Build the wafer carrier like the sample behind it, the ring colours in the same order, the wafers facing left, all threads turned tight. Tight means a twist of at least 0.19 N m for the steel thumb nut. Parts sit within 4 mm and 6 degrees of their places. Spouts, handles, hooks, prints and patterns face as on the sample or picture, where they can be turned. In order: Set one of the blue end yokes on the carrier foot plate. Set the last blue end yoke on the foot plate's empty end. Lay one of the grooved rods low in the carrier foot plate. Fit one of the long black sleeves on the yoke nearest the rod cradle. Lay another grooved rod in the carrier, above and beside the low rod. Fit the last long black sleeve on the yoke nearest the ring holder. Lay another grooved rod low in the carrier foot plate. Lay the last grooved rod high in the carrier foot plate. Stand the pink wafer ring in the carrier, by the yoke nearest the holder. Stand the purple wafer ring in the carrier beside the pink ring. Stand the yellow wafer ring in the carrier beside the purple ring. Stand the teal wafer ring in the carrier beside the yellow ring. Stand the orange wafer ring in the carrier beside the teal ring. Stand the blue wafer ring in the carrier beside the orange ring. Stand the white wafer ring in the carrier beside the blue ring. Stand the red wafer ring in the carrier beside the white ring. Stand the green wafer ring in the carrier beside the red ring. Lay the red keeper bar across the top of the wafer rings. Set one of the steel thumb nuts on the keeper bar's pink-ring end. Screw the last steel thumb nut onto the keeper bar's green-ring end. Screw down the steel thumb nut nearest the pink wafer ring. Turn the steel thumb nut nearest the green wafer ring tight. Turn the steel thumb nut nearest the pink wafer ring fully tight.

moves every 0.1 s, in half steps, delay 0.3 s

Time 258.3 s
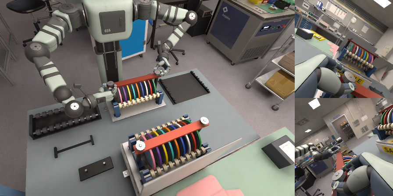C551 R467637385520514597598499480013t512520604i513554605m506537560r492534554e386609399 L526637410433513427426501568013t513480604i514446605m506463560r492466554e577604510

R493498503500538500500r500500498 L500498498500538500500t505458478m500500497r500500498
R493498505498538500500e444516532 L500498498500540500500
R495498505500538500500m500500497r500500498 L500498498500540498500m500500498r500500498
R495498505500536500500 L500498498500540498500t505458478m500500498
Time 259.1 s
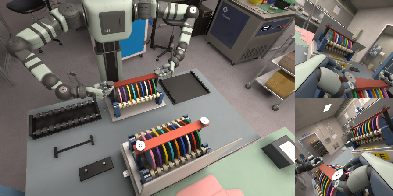C551 R467637385568514572573500432013t512520604i513554605m506537554r492534549e361612412 L526637410405514472471501596013t513480605i513447604m506463554r492466549e577598506

R497498508498538500500r500501499 L500498498500538500500
R497498508500536500500 L498498498500538500500t505458477r500499500
R497500508500536500500 L498498498500540502500
R497498508500536500500 L498498498500540502500
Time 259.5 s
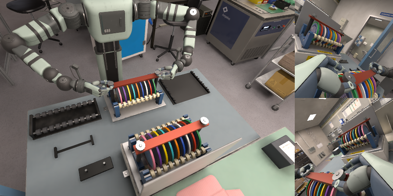C551 R467637385585514551551499414013t512520604i513554605m506538552r492535548e354611418 L526637409401514498498501600013t513480605i513447604m506462553r492465547e575599496

R499498508500536500500t506539480r499501499 L498498498498540500500
R499498506500528500500 L500498500498530500500
L500498502500514500500
hold
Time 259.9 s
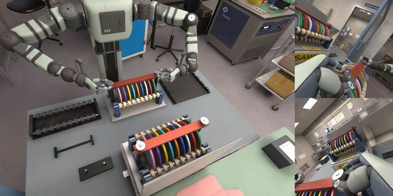C551 R466637385596514523523500403013t512521604i513554605m506538552r492536547e351612421 L525637409405514529529501596013t513481605i513447604m506462553r492465547e571604485

hold
hold
hold
hold
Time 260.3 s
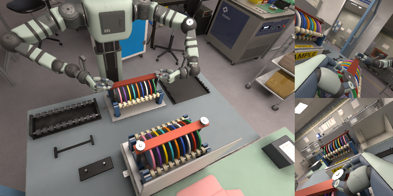C551 R466637385598513518518500402013t512521604i513554605m506538552r491536547e351613421 L525637409407514534534500594013t513480605i513447604m506462553r492465547e570606483

hold
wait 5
R499498504498514500500 L500498502500516500500
R499498506498528498500 L498498500498528500500
R501498506500532498500 L498498500498534500500
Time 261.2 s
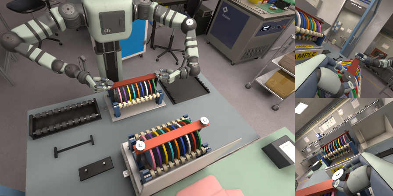C551 R466637385597513518518500402013t512521604i513554605m506538552r491536547e351613421 L525637409407514534534500594013t513480605i513447604m506462553r492465547e570606483

R501498508500532500500 L498498500500534500500
R501498508500532500500e526546490 L498498500500534500500
R501498506500528500500 L498498500500532500500
R499500506500518500500 L500498502500522500500
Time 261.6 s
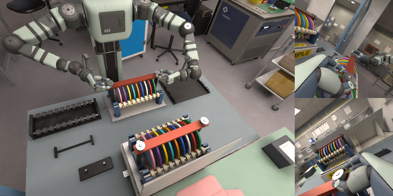C551 R466637385599513499499500400013t512521604i513554605m506538552r491536547e354617419 L525637409415515550551501586013t513480605i513447604m506462553r492465547e565612474

hold
hold
hold
hold
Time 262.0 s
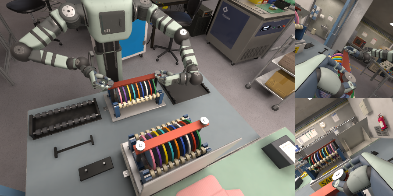C551 R466637385598513483482500402013t513521604i513554605m506538552r491536547e358625418 L525637409424514564564501577013t513480605i513447604m506462553r492465547e560616468

R500498502
hold
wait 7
Lt504458477i507534481r500499499
hold
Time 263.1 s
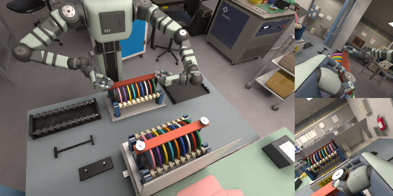C551 R466637385598513483482500402013t513521604i513554605m506538552r491536547e358624418 L525637409424514564565501576013t513480605i513447604m506462553r492464547e560616468

hold
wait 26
Lt503458476
hold
hold
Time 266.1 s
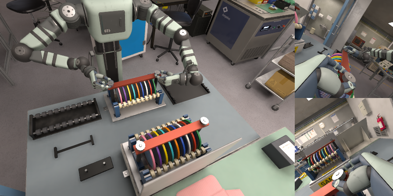C551 R466637385598513483482500402013t513521604i513554605m506538552r491536547e358624418 L525637409424514564565501576013t512480605i513446604m506462553r492464547e560616468

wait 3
Rt504531488i505471486 Lt502466485i505527488
R500498502500498500500t501511497i501489497 Lt500488497i502510497
Rt500499500i499500500 L502500502500500500500t500501500i500500501
Ri500501500 Li499500500
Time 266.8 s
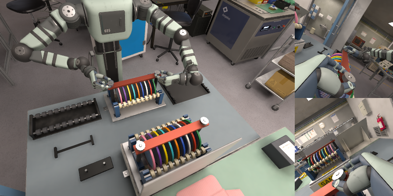C551 R466637385598513483482500402013t513520604i513554605m506538552r491536547e358624418 L525637409424514564565500576013t512480604i513446605m506462553r492464547e560616468

R501498504500498500500 Li500499500
R502498502500494500500t501500500i500501500 L499498506500496500500t499500499
R502496498498470500500t501498500i500502500 L501498508498470498500t499502499i500498499
R503494494498442500500t501495500i500507500m500499503r500499502 L502494510498444498500t500506499i500493500m500501503r500501502
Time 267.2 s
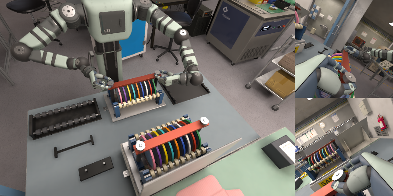C551 R466637385598513484484500401017t512518604i513557605m506538552r491536547e358623419 L525637409424514564564500577017t512482605i512444605m506462553r492464547e560616468

R501498494500426500500t500494500i500508500m500499505r501498505 L506492515500426502500t500507500i500490501m500500505r500502505
R499500494502418502500t500497500i500506500m500500506r501498506 L506494515500416502500t501504501i500493501m500500505r500502506e554416608
R502500490502412502500i500502500m500500505r500499505 L504498515500412502500t501500500i500498500m500500505r500502505e541440616
R504500490502412502500t500501500m499500505r500500504 L500502514500412500500t500498500m500501504r500501504
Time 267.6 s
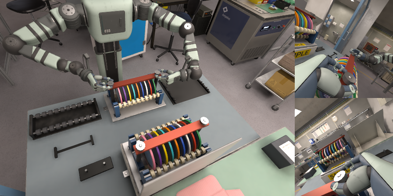C551 R467636385597512519519498402024t513514604i513563605m506537555r491535549e352613421 L525636409407515534534501594024t512487604i513437605m506463556r492465549e570604482

R507500493500412502500 L498502514500412500500t500498500m500501504
R509500495500412500500m500500502 L496500514500414500500
R510500498500414500500 L492502513500414500500
R510500498500416500500 L492500511498416500500
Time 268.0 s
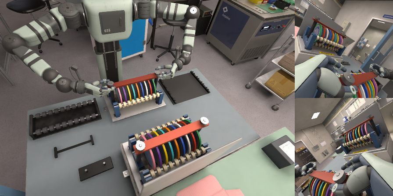C551 R467637385567514573574499432025t513513604i513565605m505537561r492534555e362611411 L526636410405514471471502596025t513487604i513435605m506464561r492467554e576596506

R506498499500438498500 L496502510502438500500
R502498500500470498500 L499504506504470503500r500500501
L497500504
hold
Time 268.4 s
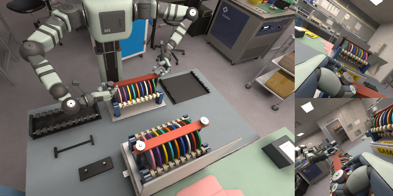C551 R468637384517513598598499483025t513513604i513565605m505537562r492534555e390609398 L526637410435513425424501565025t513487604i513435605m506464562r492467555e577603506

hold
hold
hold
L500500500
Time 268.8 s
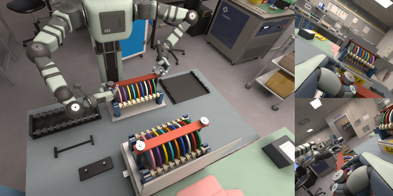C551 R467637385514513598599499486025t513513604i513565605m505537562r492534555e392609398 L526637411438513423422501563025t513487604i513435605m506464562r492467556e576604505

hold
hold
R497498504t500502500i500498500 Lt500498500i500502500
R497498504498500502500t500505500i500495500 L498500502t500495500i500504500
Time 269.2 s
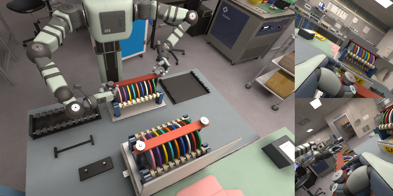C551 R467637384514513598599499486025t513513604i513565605m505537562r492534555e392609398 L526637410438513423422500563025t513487604i513435605m506464562r492467556e576604505

Ri500495500 Li500505500
R498498502500502500500t500504500i500495500 Lt500495500i500504500
Rt500504500i500494500 L498498502500502500500t500496500i500504500
R500500502500502500500t500499500i500494500 Lt500501500i500504500
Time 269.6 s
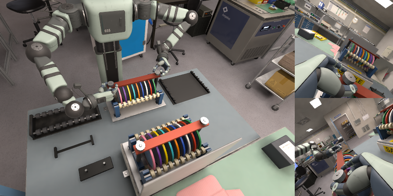C551 R467637385514514598599500486019t513517604i513560605m505537562r492534555e391608398 L526637410438513423422501563019t513483605i513440605m506464562r492467556e576604505

R500500502i500494500 Li500504500
R498500502500504500500t500508499i501492498 L500498500498504500500t500499500i500501500
R495498503500516500500t502525493i504477491m500500498r500500498 L500498500498518498500t501483496i502514496m500500499r500499499
R493498505500530500500t504538484i507466481m500500497 L500498498500530498500t503467488i505528487m500500497r500500497
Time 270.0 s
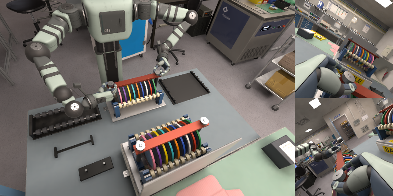C551 R467637385516514598599500484017t513517604i513555606m506537562r492534555e391608398 L526637410437513424423500564017t513483605i513443605m506464562r492467556e576603505

R491498505500536500500t505541480i507464477r500500498 L502498498500536500500t505459480i507536479
R493498505498536500500t505541480i507463476m500500497r500500498 L502498498500536500500m500500497r500500498
R493498503500538500500i508462476r500500498 L506498499500536500500t505460480i507536479m500500497r500500498
R493498505500538500500m500500497r500500498 L508498501500538500500i507535480r500500498
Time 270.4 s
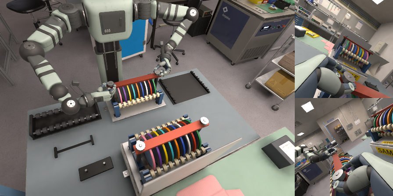C551 R467637385533514594594500467012t513520604i513554605m506537559r492534553e380609401 L525637410424513436436501577012t513479604i513446604m506464560r492466553e577599509

R495498505500538500500r500500498 L506498499500540500500t505459479i507534480m500500497r500500498
R495498505500538500500 L506498499500540500500
R495500505500538498500m500500498r500500498 L506498499500540500500t504458478i507533481m500500497r500500498
R495500505500536500500 L506498501500540500500
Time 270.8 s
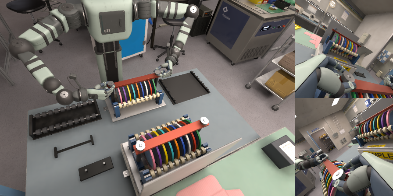C551 R467637385557514581582500443012t513521604i513554605m506537556r492534551e367611408 L525637409410514458458501591013t514481605i513447604m506464557r492466551e577596508

R497498506500536500500 L504498501500540500500t504456477i506532483r500500498
R497498508500536500500m500501498r500501498 L500498498500540500500m500499499r500499498
R497498508500538500500 L500498498500542500500
R497500508500538500500 L500498498498542500500
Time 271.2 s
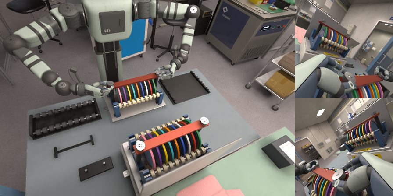C551 R467637385577513563563499423012t513521604i513554605m506537554r492534549e358611414 L526637409402514483483501599013t514481605i513448603m506464554r492466549e576595501

R497498508498536500500 L498496500498542502500
R499498508500536500500 L498496500500544502500t503456477i506530484m500499499r500499499
R499498508500538500500 L498496500500544500500
R499498508500534500500 L496496501500542500500t502455477i505529486
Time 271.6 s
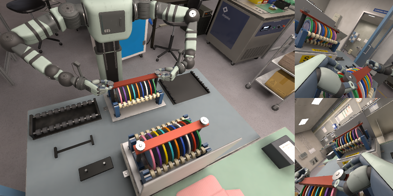C551 R466637385592513537537499407013t513521604i513554605m506538553r492535547e353611419 L526637409402514512512501599014t515483605i514449602m506463553r492465548e574598491

R499498506500522500500 L493498503500530500500t503454475r499499500
L489498504t503457477i506531483
hold
hold
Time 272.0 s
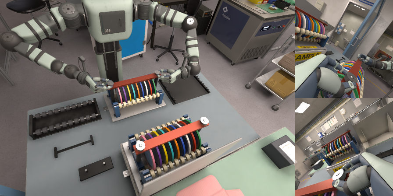C551 R466637385598513518518500402013t512521604i513554605m506538553r492535547e351612421 L527637409406514532533500595012t514480605i514448604m506462552r492464547e570605482

R499498504498512500500
R499498506498524500500
R499498508500530498500
R501498508500532498500
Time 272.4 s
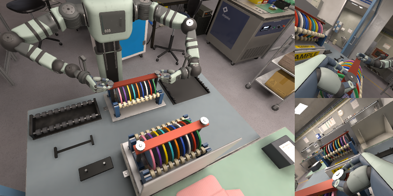C551 R466637385598513514514499401013t512521604i513554605m506538553r492535547e351613421 L527637409407515533533500594012t514480605i513448604m506462552r491464547e570605482

R501498508500532500500
R499498508500528500500
R499500506500518500500
hold
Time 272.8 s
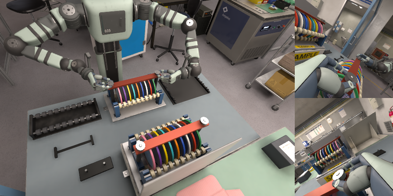C551 R466637385599513491491500400013t512521604i513554605m506538553r492535547e355619419 L527637409407515533533500594012t514480605i513448604m506462552r491464547e570605482

hold
hold
Rt503522493i504478492 Lt501476492i503517493
Rt499500500i500499500 Lt501500500i500501500
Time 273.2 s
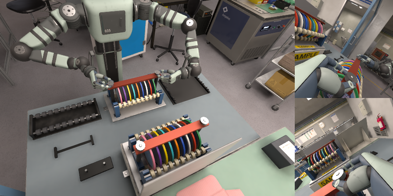C551 R466637385598513483483500402013t512521604i513554605m506538553r492535547e358623418 L527637409407515533533500594012t514480605i513448604m506462552r491464547e570605482

R499498504498498500500t499500500i499500500 Lt500501500i500499500
Rt499500500i498500500
Rt500500499i499500499 Lt500500499i500498501
R500498502498494500500t500499499i500500499 Li500498501
R500494498498470498500t500495499i500504499 L491492507t500504499i500494501
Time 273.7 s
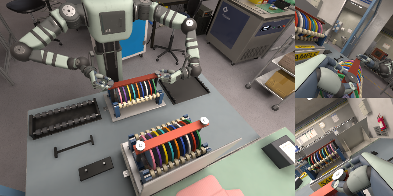C551 R466637385598513483483499401016t512519604i513557606m506538553r492535547e358622418 L527637408407515534534500594015t514483605i513448603m506462552r491464547e570605482

R499494494500446498500t500493500i500508499m500499504r500499504 L493484505t499507500i500486502m500501504r500501504
R495498491502428500500i500508500m500498506 L495476505498500500500t499508500i500480502m500502506
R498500490502418502500t500498501i500505501m500499506r500499505 L505470507499494496500t499507500i500483500m499501507r500501504
R502500488502414502500i500501501m500500505r500499505 L513468510498488490500i500493500m499500505r501501504
